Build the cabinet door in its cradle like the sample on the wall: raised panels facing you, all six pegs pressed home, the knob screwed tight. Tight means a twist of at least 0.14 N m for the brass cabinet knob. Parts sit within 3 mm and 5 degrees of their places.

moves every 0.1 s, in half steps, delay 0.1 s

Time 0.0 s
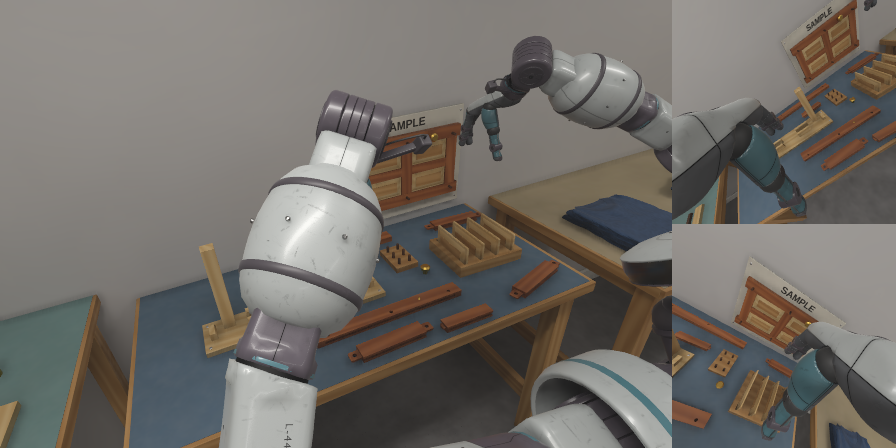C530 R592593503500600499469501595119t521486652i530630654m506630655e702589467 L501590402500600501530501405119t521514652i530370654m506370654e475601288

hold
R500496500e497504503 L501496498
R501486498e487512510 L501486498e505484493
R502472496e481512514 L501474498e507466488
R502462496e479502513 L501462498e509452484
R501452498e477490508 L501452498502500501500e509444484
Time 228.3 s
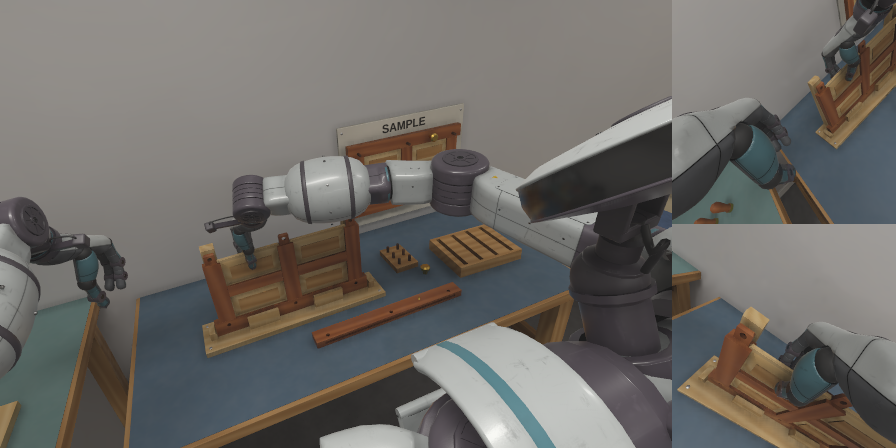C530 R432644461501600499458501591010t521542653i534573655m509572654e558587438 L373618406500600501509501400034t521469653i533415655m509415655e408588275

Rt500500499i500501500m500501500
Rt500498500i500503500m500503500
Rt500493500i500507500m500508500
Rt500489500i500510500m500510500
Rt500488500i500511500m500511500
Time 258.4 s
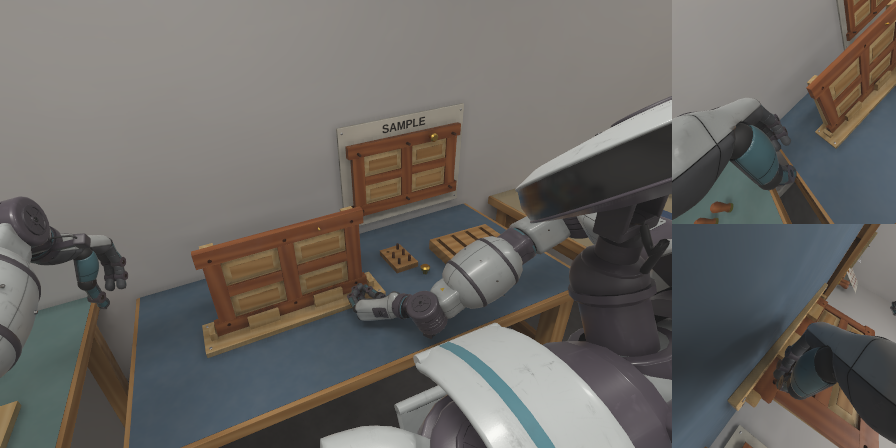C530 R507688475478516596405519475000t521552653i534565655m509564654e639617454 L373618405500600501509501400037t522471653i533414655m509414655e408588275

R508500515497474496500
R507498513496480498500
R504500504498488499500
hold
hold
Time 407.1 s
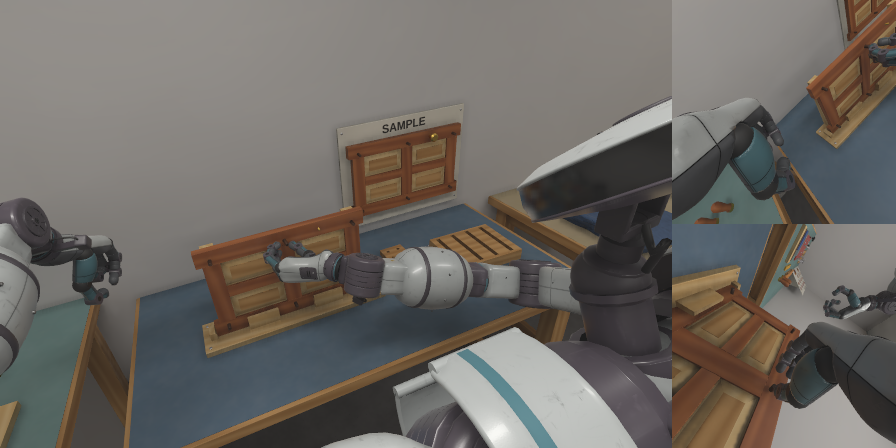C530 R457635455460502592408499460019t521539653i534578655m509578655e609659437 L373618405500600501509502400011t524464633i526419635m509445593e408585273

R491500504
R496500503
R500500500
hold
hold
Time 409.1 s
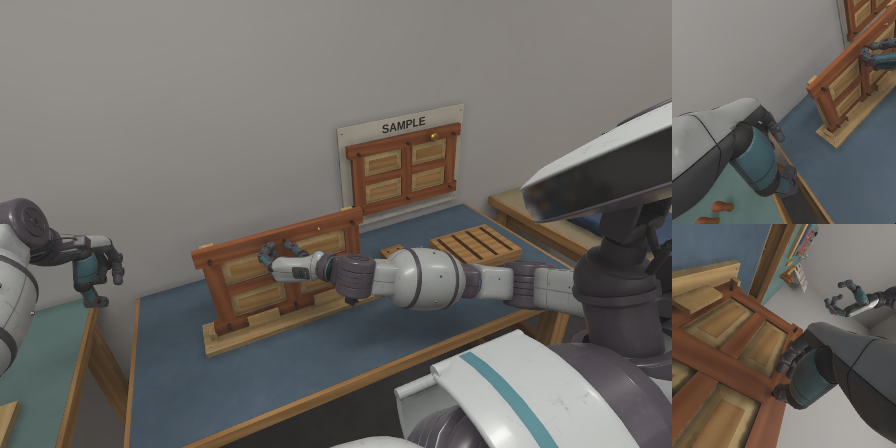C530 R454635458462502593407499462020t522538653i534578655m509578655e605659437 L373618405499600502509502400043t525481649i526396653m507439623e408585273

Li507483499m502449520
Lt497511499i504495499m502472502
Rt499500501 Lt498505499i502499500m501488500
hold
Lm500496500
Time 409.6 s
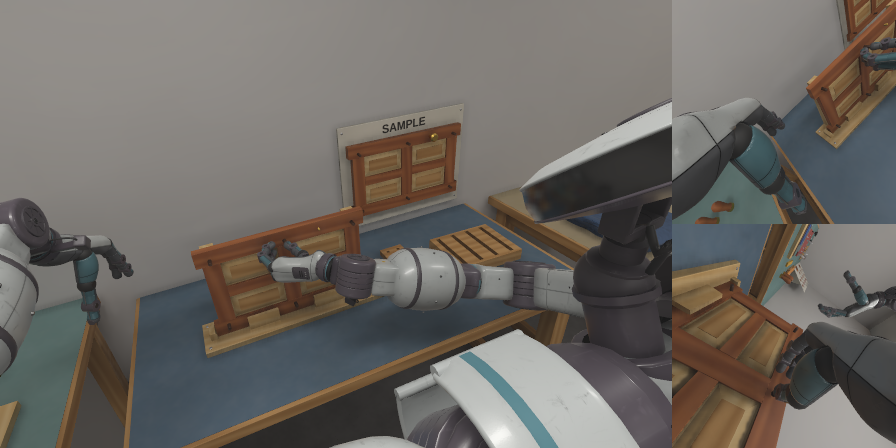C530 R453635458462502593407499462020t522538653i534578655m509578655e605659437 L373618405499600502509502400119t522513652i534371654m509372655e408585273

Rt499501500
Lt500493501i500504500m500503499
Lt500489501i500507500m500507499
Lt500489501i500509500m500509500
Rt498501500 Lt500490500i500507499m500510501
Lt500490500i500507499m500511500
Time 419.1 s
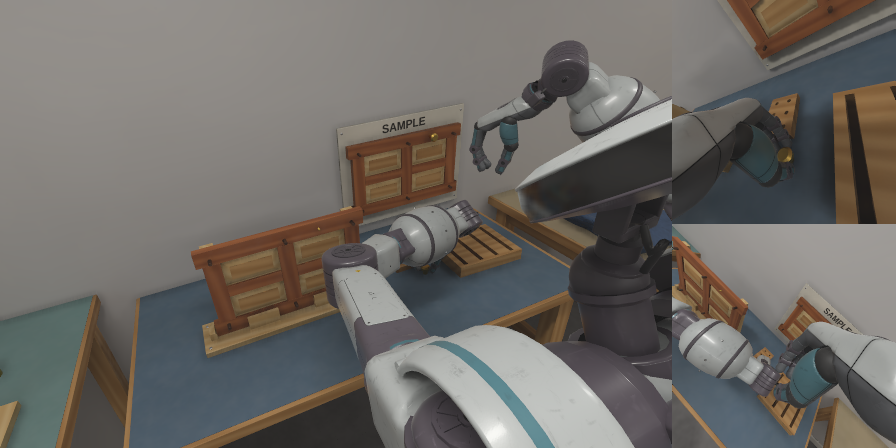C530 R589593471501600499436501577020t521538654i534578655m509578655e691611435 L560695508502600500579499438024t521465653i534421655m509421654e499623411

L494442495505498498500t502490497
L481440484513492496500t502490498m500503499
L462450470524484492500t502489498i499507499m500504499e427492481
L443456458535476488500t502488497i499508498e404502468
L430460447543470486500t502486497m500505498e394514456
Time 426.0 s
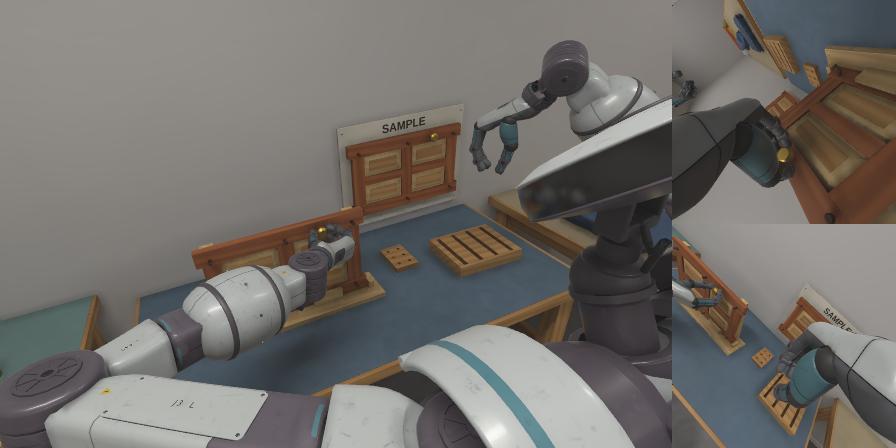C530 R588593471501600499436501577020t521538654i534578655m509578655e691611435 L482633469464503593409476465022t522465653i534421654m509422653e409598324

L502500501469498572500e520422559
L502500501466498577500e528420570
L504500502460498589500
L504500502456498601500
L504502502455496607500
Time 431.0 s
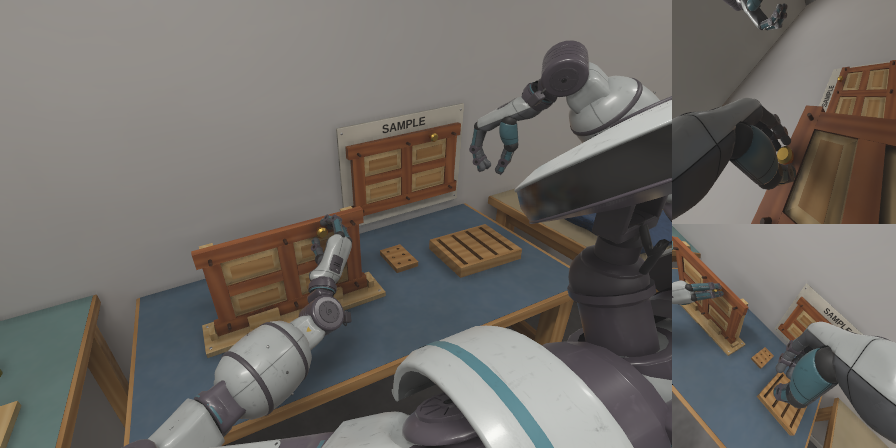C530 R588593471501600499436501577020t521538654i534578655m509578655e691612436 L481633469464503593445580476036t521470653i534414655m509413655e419646319

L503500499547496394500e597620553
L503504499546496391500
L502500501546496391500e620608560
L502504501546496391500
L503498499546496391500e633588560
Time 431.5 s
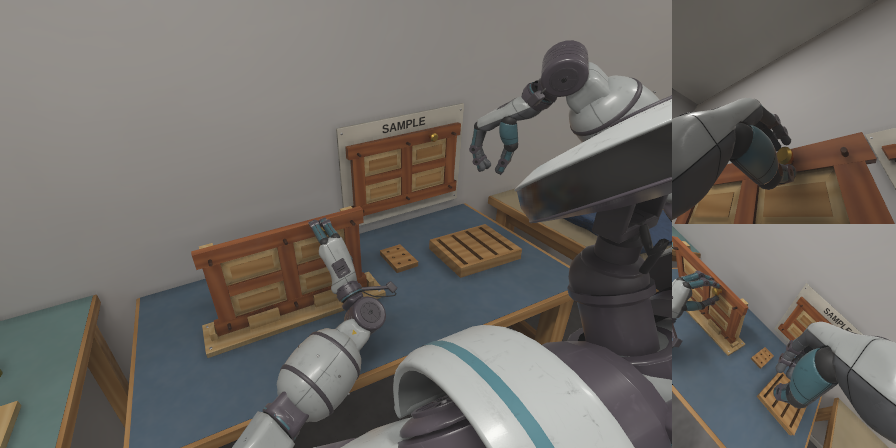C530 R588593471501600499436501577020t521538654i534578655m509578655e691612435 L482633470465501594536592512036t522470653i534414655m509413655e443675331

L503502499544498390500
L502500501543498392500e641564557
L502502501541496391500e639550556
L501500498539496396500e620530556
L501500498531498415500e597520544
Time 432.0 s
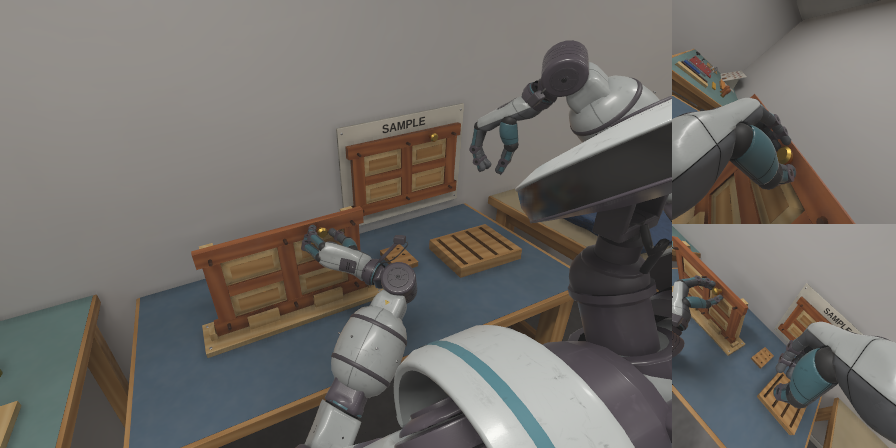C530 R589593471501600499436501577020t521538654i534578655m509578655e691612435 L481633470465499594593514535036t522470653i534414655m509413655e477693344

L501500498523498440500
L500500500511498470500
L500500500503498490500
L500500500
hold
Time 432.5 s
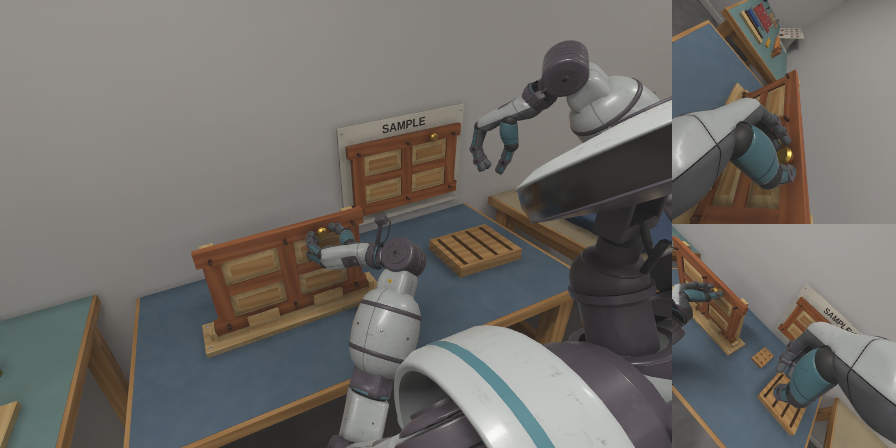C530 R589593471501600499436501577020t521538654i534578655m509578655e691612436 L481633470463499593587465534036t522470653i534414655m509413655e492697351

Lt500497500i500504500m500503500
Lt500495500i500506500m500506500
Lt500495500i500506500m500506500
Lt500496500i500506500m500506500
Lt500499500i500502500m500506500
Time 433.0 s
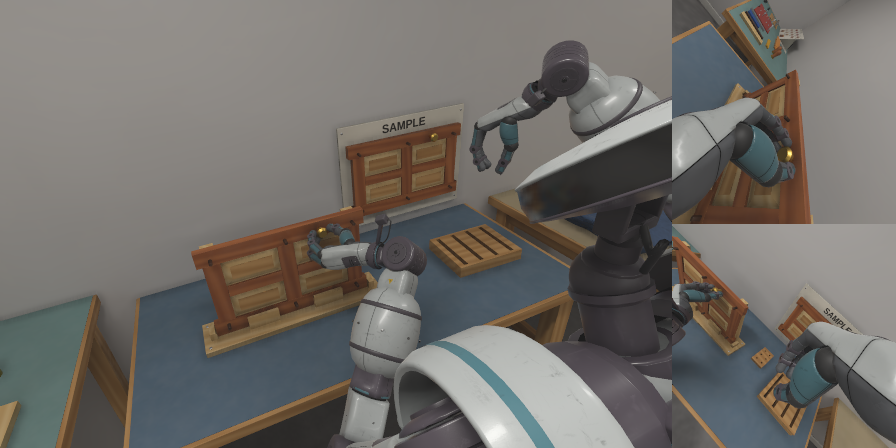C530 R589593471501600499436501577020t521538654i534578655m509578655e691612436 L481633470463500593587466535025t522465653i534420655m509419655e493697351

Lt500497499i499503499m500502499
Lt500491497i499505498m500504497
Lt501488497i499506498m499504497
Lt501491498i499505499
hold
Lt501491498
hold
Li499506498
L500500500497500505500
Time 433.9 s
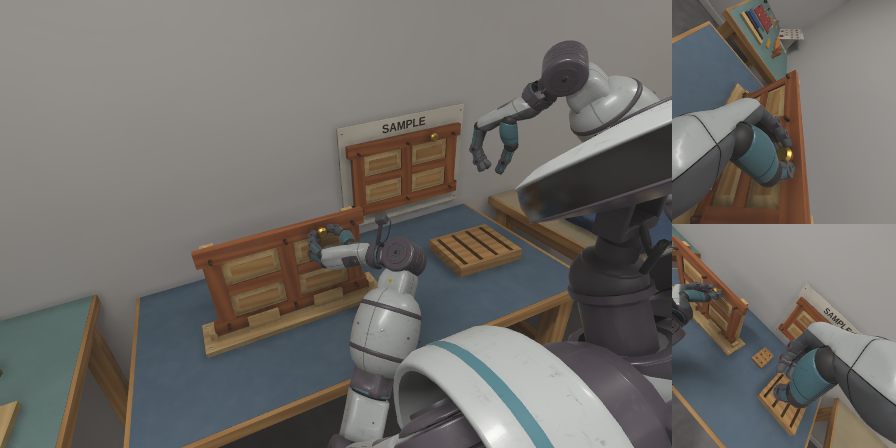C530 R589593471501600499436501577020t521538654i534578655m509578655e691612436 L481633470463500593587466535023t521464653i534421655m508421654e493697351

L500500500492500525500t501490497m500505498e461490489
L499500502482500549500
L497500501470500577500e397472469
L499500502461500595500t501489498e374460461
L497502501459500605500t501488497i499507498m500505498
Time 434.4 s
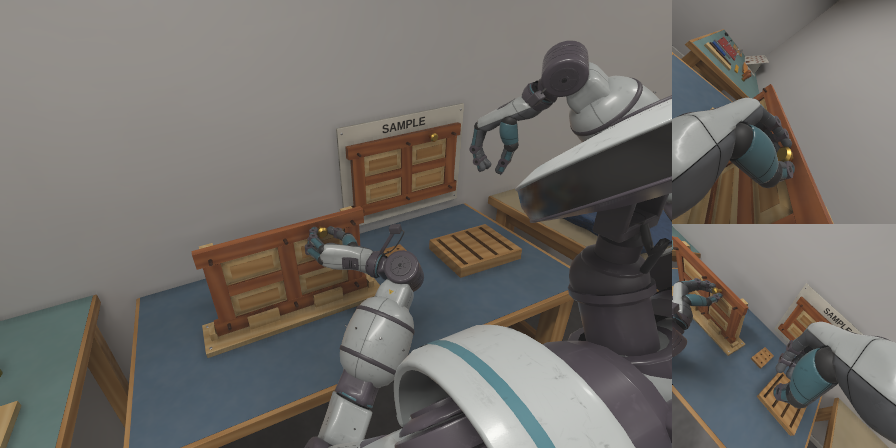C530 R589593471501600499436501577020t521538654i534578655m509578655e691612435 L482633470463500593592510537023t522464652i533421655m508421654e480693347

L497500501458500606500e366438451
L498500499458502606500e367424449
L498500499457502604500t500488497
L498500499457502604500e378406445
L498498499456502605500
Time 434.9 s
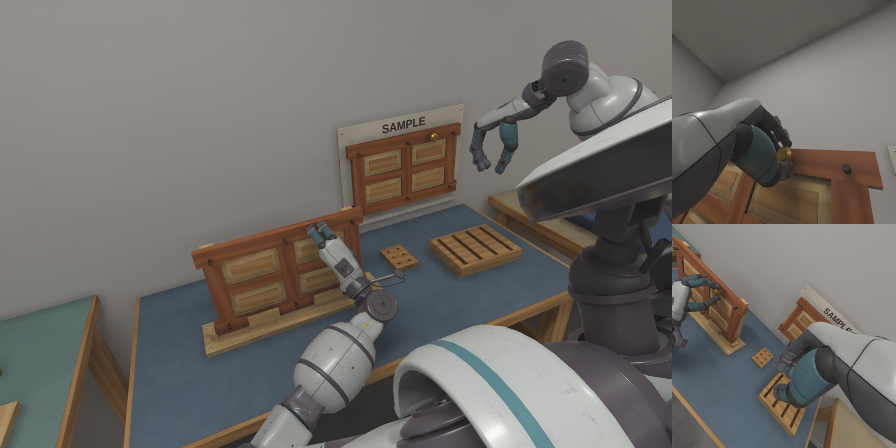C530 R588593471501600499436501577020t521538654i534578655m509578655e691612435 L482634470462501593541590516022t522464652i533421654m508421654e448677335

L497498501456502606500e391386445
L498498499456502606500
L498498499457504604500e413380450
L498498499458504602500
L499496502459502596500e439386465
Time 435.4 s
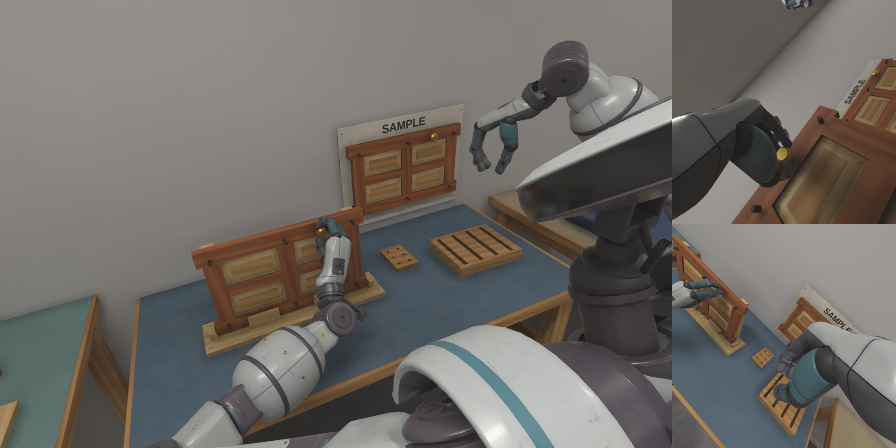C530 R589593471501600499436501577020t521538654i534578655m509578655e691612435 L481634470462500592451585480022t522464652i533421654m508421654e422650322

L500496500461502590500
L500496500465502579500e462390492
L500496500469502567500
L502496501472502560500e478408509
L502496501473502558500e486416515
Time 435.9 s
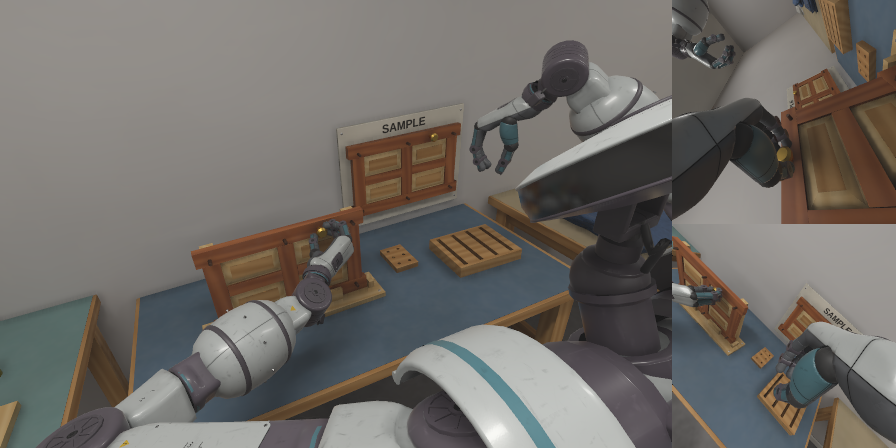C530 R589593471501600499436501577020t521538654i534578655m509578655e691612435 L481634469463500593410523464022t522464652i533421654m508421654e411623318

L502496501473500558500e489412521
L502498501475500559500e493406528
L502498501474500561500e500410536
L500498500471498562500e504414540
L502498501470498565500e508416547
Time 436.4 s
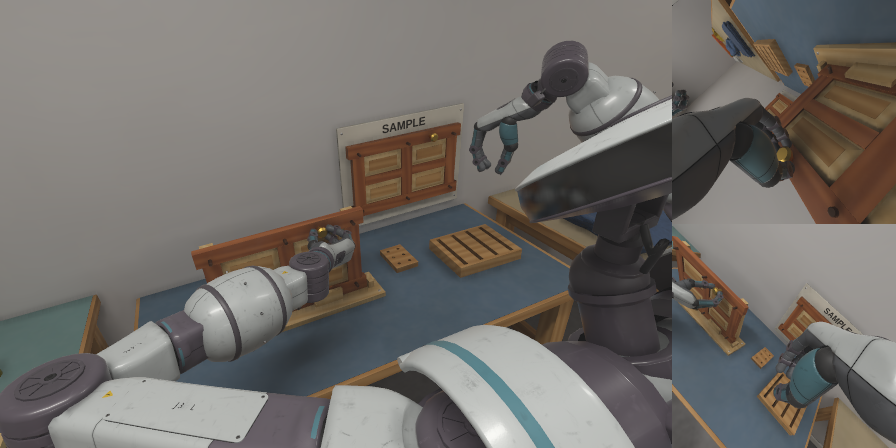C530 R588593471501600499436501577020t521538654i534578655m509578655e691612435 L482633469464499593412467465022t522464652i533421654m508421654e409602323

L502500501470498570500e516432557
L502500501466500577500e524436568
L502500501462498584500
L504500502460498594500
L504500502459496600500e571394621
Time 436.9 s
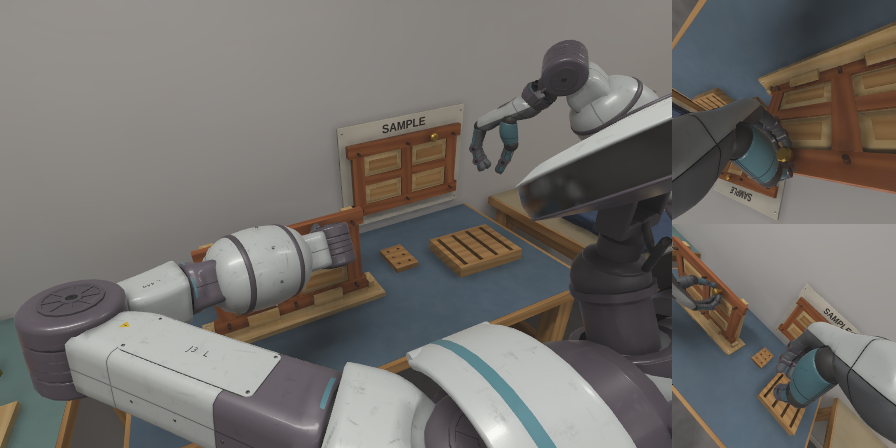C530 R588593471501600499436501577020t521538654i534578655m509578655e691611435 L482633469464500593455412483022t522464652i533421654m508421654e413583338

L504498502462496593500t499488497m500505499
L504498502470496574500
L501498503480496548500e553456564
L501500503491496522500
L502500501
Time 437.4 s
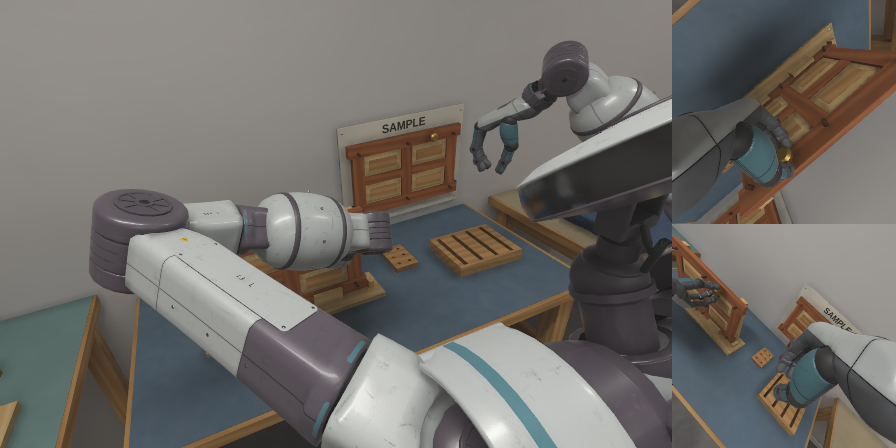C530 R589593471501600499436501577020t521538654i534578655m509578655e691612436 L482634470464501593519402508022t521464652i533421654m508421654e428563361

hold
hold
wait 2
L504500502
hold
hold
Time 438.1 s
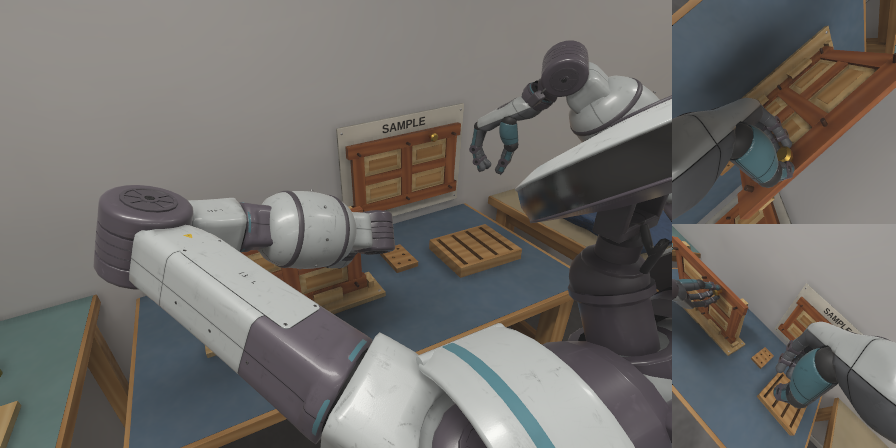C530 R588593471501600499436501577020t521538654i534578655m509578655e691612435 L482634470463501593519402508022t521464652i533421654m508421654e430563363

hold
Lt500494499i500504499m500503499
L501500498t499500500i500501500m500501500
L501500498499500502500t500501500i500499500m500499500
L501500498501500498500
L500500500508500479500i500499500m500499500
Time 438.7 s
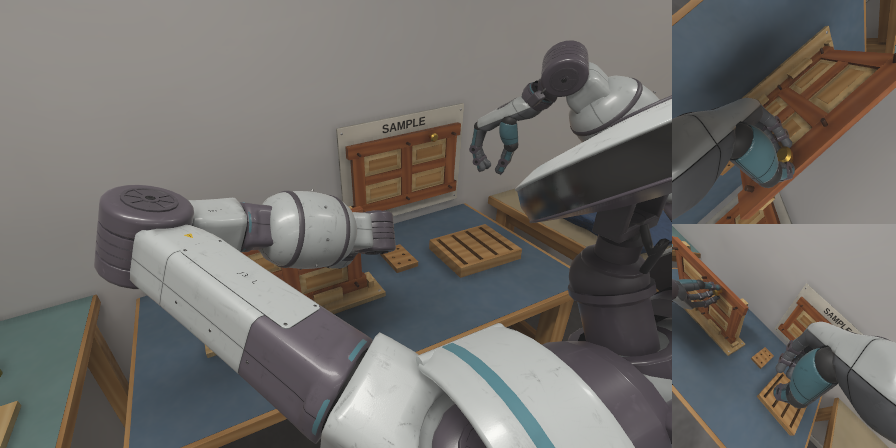C530 R588593471501600499436501577020t521538654i534578655m509578655e691612435 L482634470463501593519402508025t521465653i534420655m508420655e430563363

L500500500518500455500t500501500i500499500m500498500
L496502498528500427500t500504500i499496500m500496500e435564416
L497502496538502407500i499496500
L495500497540502402500
L496500498540504406500m500498500e444608389
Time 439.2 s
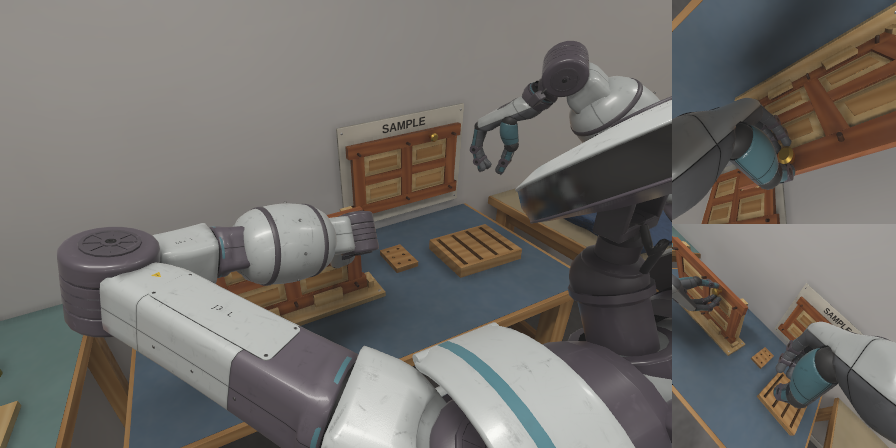C530 R589593471501600499436501577020t521538654i534578655m509578655e691612435 L483634470462501593473404490032t521469653i533416655m508416655e418575349

L498500499537504413500e461596404
L498502499534504423500e474578422
L498504499531502428500e482570437
L498502499529502434500e490574448
L498502499527504437500t500501501m501499500e495582453
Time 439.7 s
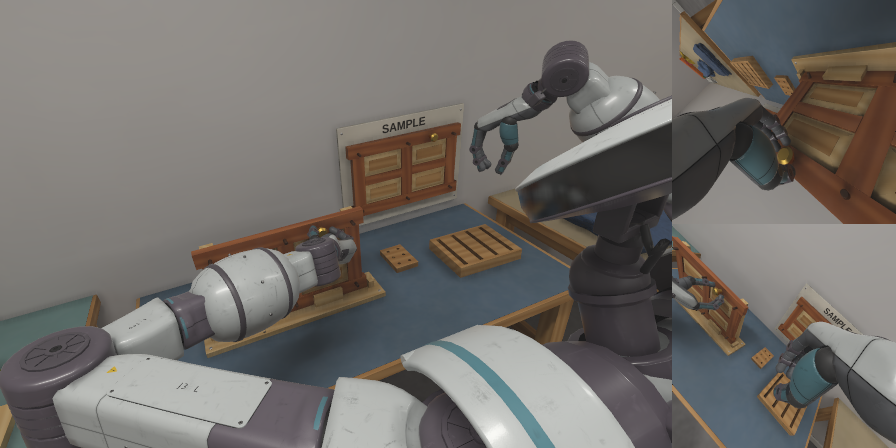C530 R589593471501600499436501577020t521538654i534578655m509578655e691612435 L482633470462501593417455467035t521469653i533414655m508414655e409597327

L498502499528504440500e502588461
L501504498528502440500e507594468
L500502500528500440500e513594475
L498502499527500442500e516588481
L500502500527502442500e521592486
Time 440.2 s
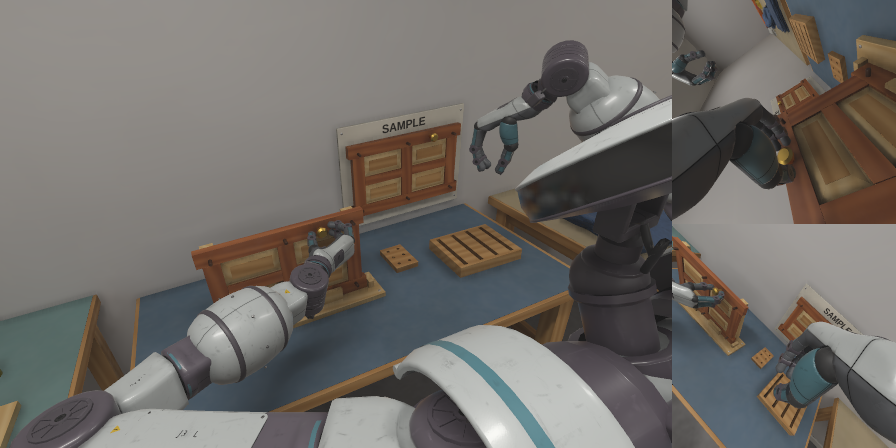C530 R588593471501600499436501577020t521538654i534578655m509578655e691612435 L482633469463502593408512463036t521470654i533414655m509413655e410618319

L501504498529502434500
L500504500532500427500e538610499
L500502500535498421500
L502500501539498412500e557608524
L504504500542500403500
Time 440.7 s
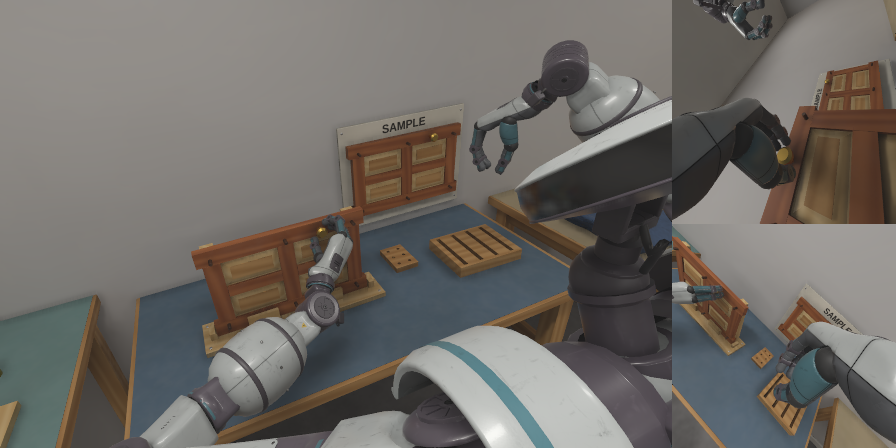C530 R588593471501600499436501577020t521538654i534578655m509578655e691612435 L482633470463502593434570472036t521470654i533414655m509413655e418643317

L503502499546498395500e585620545
L503504499545498393500
L502502501544496394500e611614556
L502502501544496394500
L503500499544496395500e629598560
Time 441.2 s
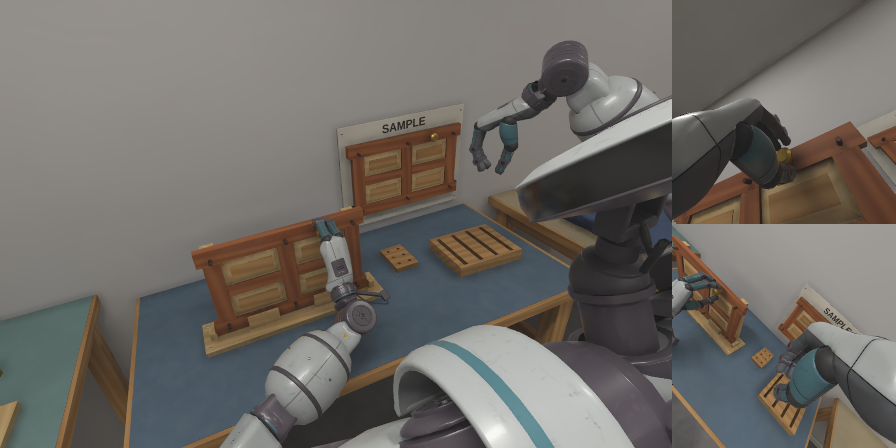C530 R588593471501600499436501577020t521538654i534578655m509578655e691612435 L482633470465502594518598505036t521470654i533414655m509413655e439671328

L503502499544496395500
L503502499544496395500e631568561
L503502499543496392500e624550560
L503500499542498394500e628542557
L503500499540498397500e633540551
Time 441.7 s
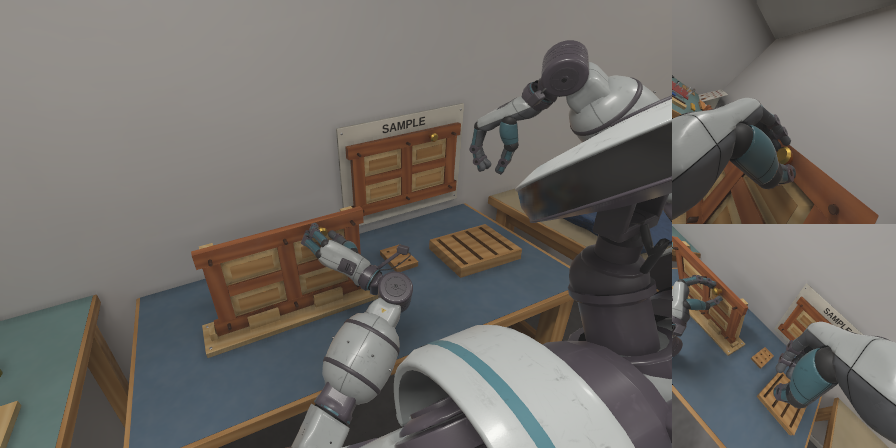C530 R589593471501600499436501577020t521538654i534578655m509578655e691612435 L482633470464499593587536533036t521470654i533414655m509413655e470691342

L503500499532498413500
L503500499523498436500e588516530
L501500498513498464500
L498502499
hold
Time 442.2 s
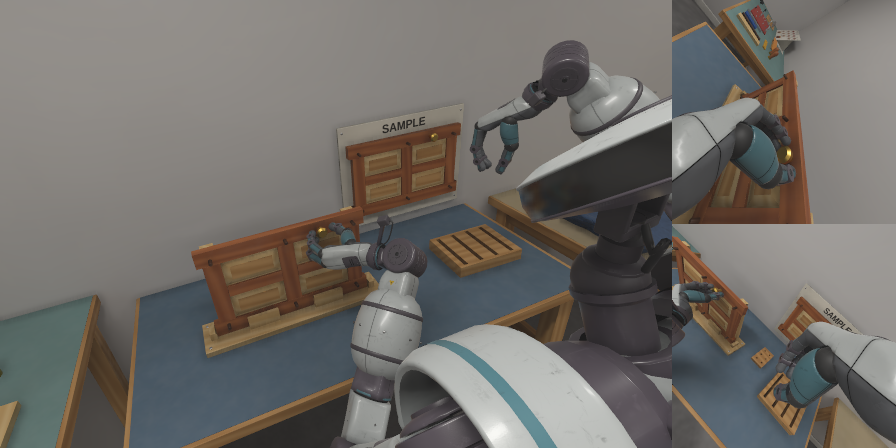C530 R589593471501600499436501577020t521538654i534578655m509578655e691612435 L482632470463498593588467534036t521470654i533414655m509413655e494697350

hold
Lt500497500i500503500m500502500
Lt500493500i500506500m500506500
hold
Lt500494500i500506500m500506500
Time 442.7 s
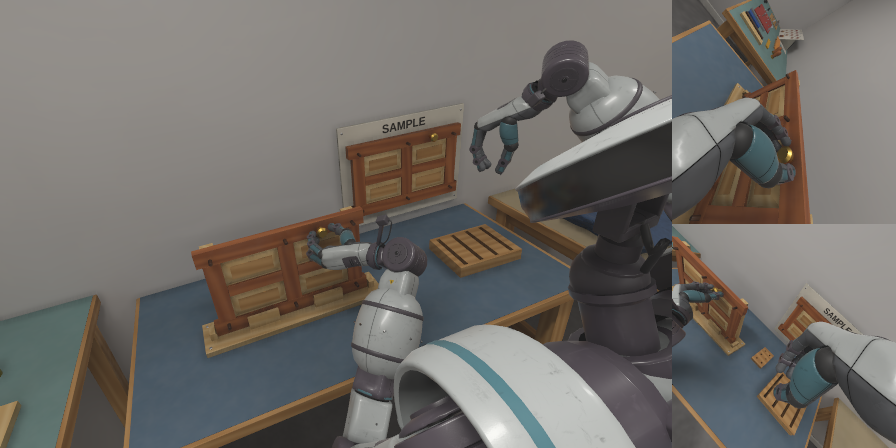C530 R589593471501600499436501577020t521538654i534578655m509578655e691612435 L482632470463499593587466535030t521467654i533417655m509416655e495697350

Lt500499499i500502499m500501499
Lt501494498i500504499m499503499
Lt501488497i499506498m499505498
Lt502485496i499508498m499507498
L500500500498500504500
L499500502492500521500i499508498
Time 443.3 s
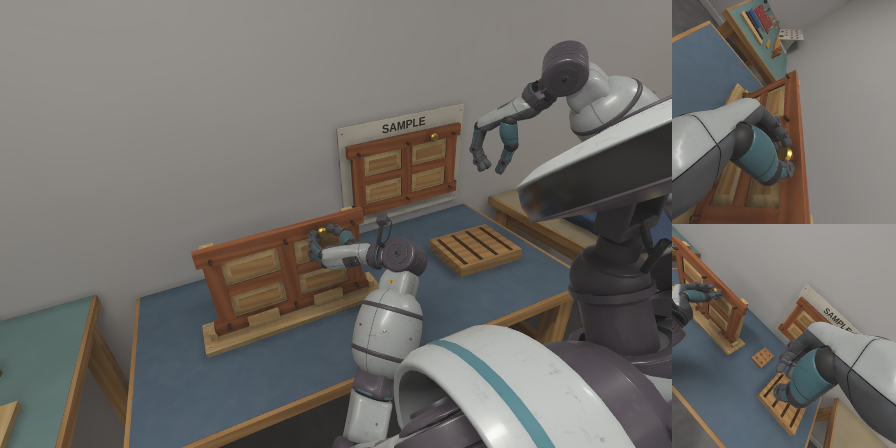C530 R589593471501600499436501577020t521538654i534578655m509578655e691612435 L482632470463499593587466535023t521463653i534420655m509420654e495697350

L498500504483500543500e440488486
L498500504471500571500t501487497
L497500501462500593500e376464462
L497500501459500605500
L497500501458502606500e359440452
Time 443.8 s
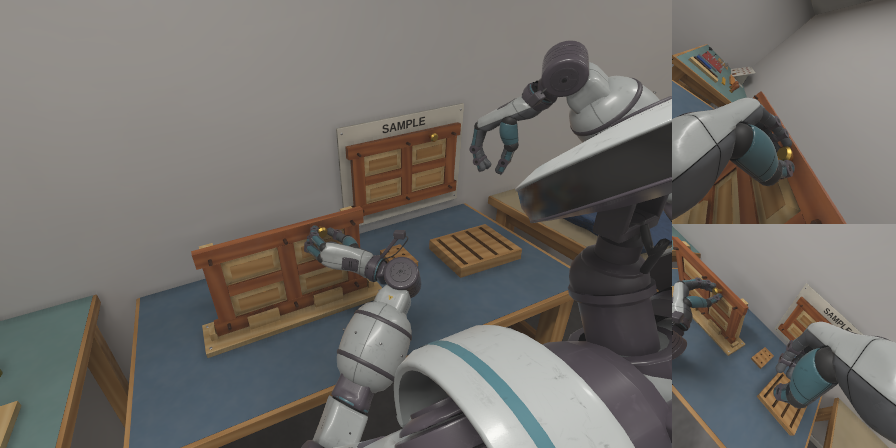C530 R589593471501600499436501577020t521538654i534578655m509578655e691612435 L482633470462500593590526536022t521463653i534420655m508420654e477693345

L498500504459502605500e361428451
L496500503459502605500
L497498501458502606500e373408445
L496498503456502605500
L496498503456502605500e387388448
